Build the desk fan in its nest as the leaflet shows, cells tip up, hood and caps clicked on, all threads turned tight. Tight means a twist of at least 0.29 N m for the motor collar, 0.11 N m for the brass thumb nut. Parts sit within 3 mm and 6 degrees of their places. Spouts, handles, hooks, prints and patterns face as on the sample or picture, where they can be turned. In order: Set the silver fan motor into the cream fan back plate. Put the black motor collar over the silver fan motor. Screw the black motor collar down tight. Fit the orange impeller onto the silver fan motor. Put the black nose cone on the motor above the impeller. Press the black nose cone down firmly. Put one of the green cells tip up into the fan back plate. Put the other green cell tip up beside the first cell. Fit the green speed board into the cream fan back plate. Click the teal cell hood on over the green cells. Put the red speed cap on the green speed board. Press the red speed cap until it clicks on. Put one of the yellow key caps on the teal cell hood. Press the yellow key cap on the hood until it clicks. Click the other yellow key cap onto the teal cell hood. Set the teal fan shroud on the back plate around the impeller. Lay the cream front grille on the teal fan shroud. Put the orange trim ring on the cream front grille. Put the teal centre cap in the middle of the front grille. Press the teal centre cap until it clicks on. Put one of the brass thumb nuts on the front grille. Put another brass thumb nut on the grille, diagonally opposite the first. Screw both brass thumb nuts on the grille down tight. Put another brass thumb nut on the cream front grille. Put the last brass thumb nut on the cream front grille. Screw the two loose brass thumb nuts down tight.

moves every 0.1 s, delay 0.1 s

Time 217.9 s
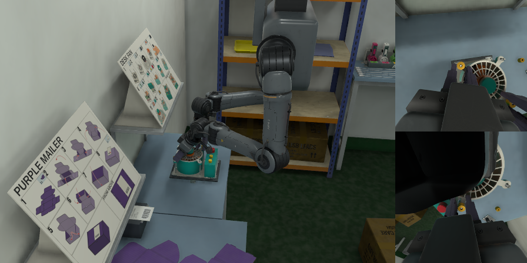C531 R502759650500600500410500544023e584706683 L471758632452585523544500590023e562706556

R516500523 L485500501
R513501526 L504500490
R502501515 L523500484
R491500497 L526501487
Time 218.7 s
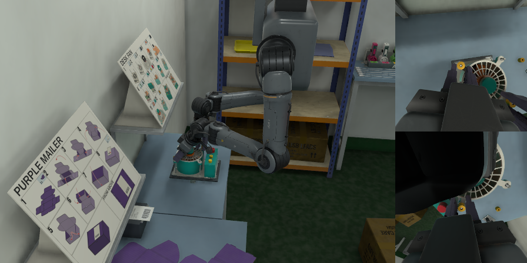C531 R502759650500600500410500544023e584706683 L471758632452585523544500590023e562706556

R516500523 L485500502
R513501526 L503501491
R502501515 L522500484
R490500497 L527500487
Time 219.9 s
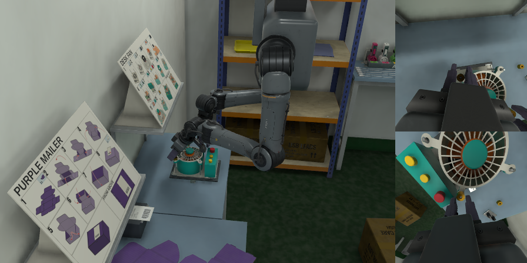C531 R506759659500600500410500544023e590705684 L472758630452585524544499590023e564706555

R484500476 L516501497
R486500473 L496500509
R498499485 L477499516
R509500503 L474499513
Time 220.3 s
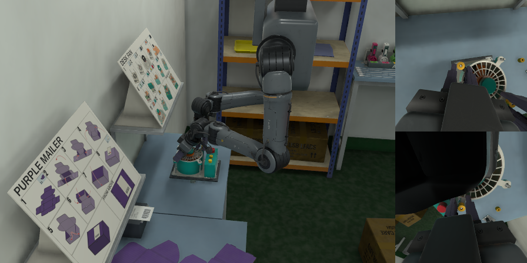C531 R502759650500600500410500543023e584706683 L469758632452585523543500590023e562706557

R516500523 L485500502
R512500522 L504501491
R499501502 L523500484
R492501490 L521500487
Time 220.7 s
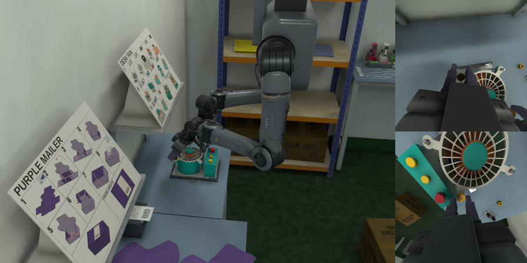C531 R505759656500600500410500544023e589706684 L472758630453585523544500590023e564706556

L503500500
R498499500 L491500508
L492500506
R500500499
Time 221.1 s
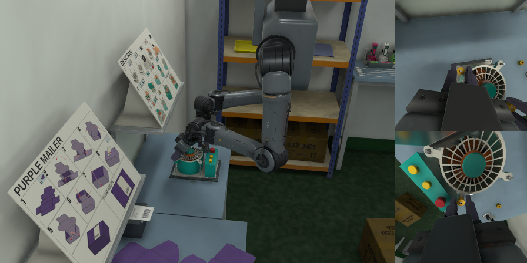C531 R504759655500600500410500544023e587706684 L471758631452585523544500590023e563706556

hold
hold
hold
R500500499
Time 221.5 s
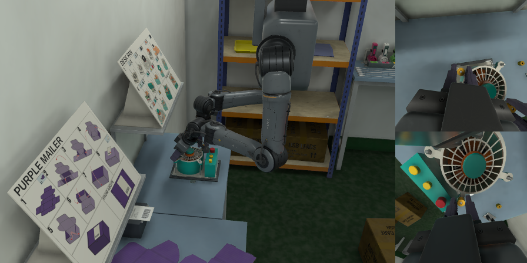C531 R504759654500600500410500544023e587706684 L471758631452585523544500590023e563706556

R498500491
R498500487
R505500504 L500500500
R512500523
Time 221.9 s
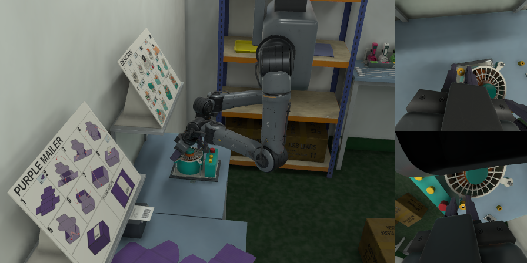C531 R504759652500600500410500544023e587706684 L471758630452585523544500590023e563706556

R507500523
R496500508
R486500487
R484500473
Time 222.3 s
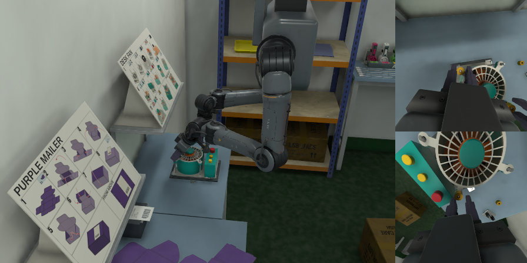C531 R504759656500600500410501543023e587706684 L472758631453585523544500590023e563706556

R491499478
R502499491 L500499500
R513501513 L509500499
R517501527 L515501499
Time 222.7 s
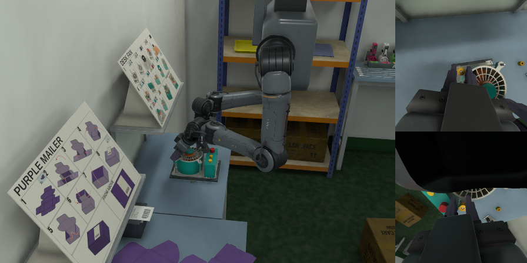C531 R504759653500600500410500544023e587706684 L473758630452585523544500590023e564705555

R507500522 L497501506
R495500508 L477500513
R485500489 L476498509
R485500475 L490498497
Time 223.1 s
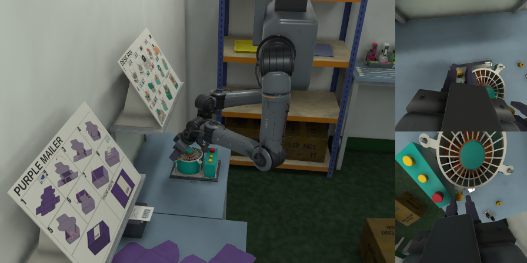C531 R504759656501600500410501543023e587706684 L468758633453585523544500590023e560706559

R491499477 L511500486
R502499490 L524500484
R513500511 L523501492
R516501525 L509500502
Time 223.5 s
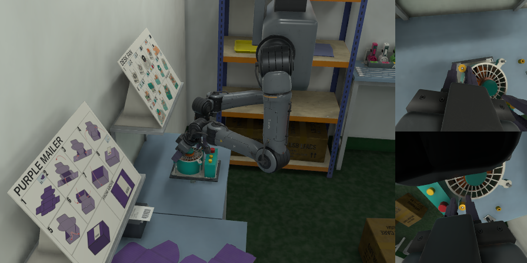C531 R504759652500600500410500544023e587706684 L475758628452585523544500590023e566705553

R507501524 L488500514
R497500510 L474500516
R485500488 L477500508
R484500475 L490500497
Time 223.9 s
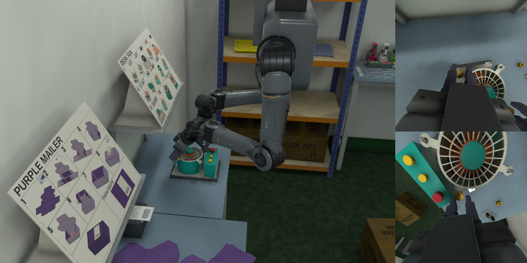C531 R504759655501600500410501543023e587706684 L468758633452585523544500590023e560706559

R490499475 L512500485
R500499488 L525499482
R512500511 L524501492
R517501526 L511502503
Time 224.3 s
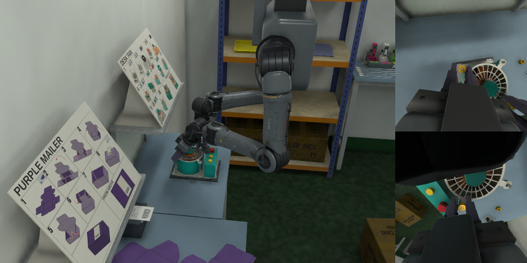C531 R504759652500600500410500543023e586706684 L475758628452585523544500590023e566705553

R507500523 L488500514
R497501511 L474499517
R486500488 L477500508
R483499475 L489499498
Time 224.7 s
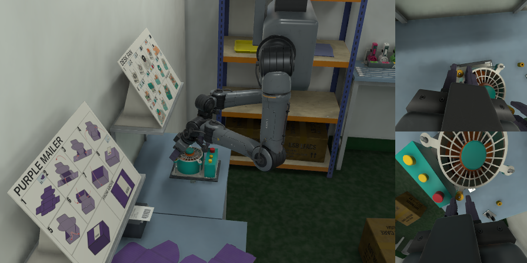C531 R504759657501600500410501543023e588706684 L468758633452585523543500590023e560706559

R490499475 L512500486
R500499487 L523499483
R513500511 L515501494
R517501525 L498502505
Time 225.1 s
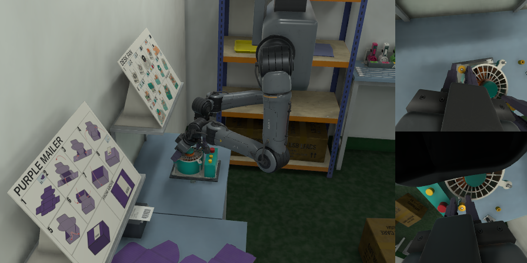C531 R504759652499600499410500543023e587706684 L474758629453585523544500590023e566705555

R506501516 L491500507
R495500498 L496501503
R493500490
hold
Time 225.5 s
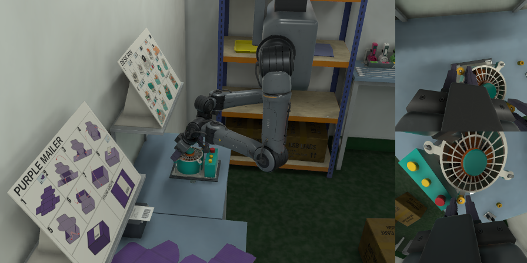C531 R504759654500600500410500544023e587706684 L471758630452585523544500590023e563706556

R500500501
hold
R500500499500500500493 L500500499500500500493
hold
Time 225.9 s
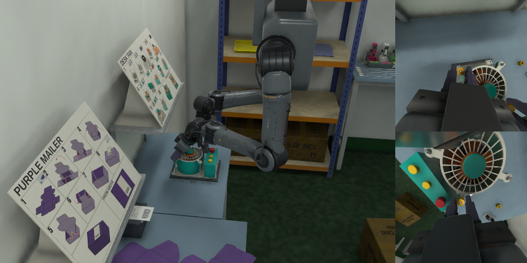C531 R504759654500600500410500544023e587706684 L472758631452585523544500590023e564706556

L500500500
hold
L500500500500500500493
R499500500500500500493
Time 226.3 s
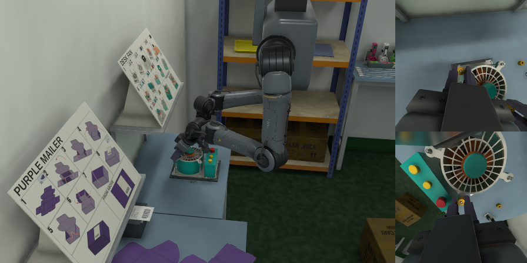C531 R504759654500600500410500544017e587706684 L472758631453585523544500590018e564706556

hold
R499500500500500500493
R499500500500501500504 L500500500500501500500
R499500500500507500500 L499500501500508500500
R499500500500515500500 L499500501500515500500
R499500500500519500500 L499500501500518500500
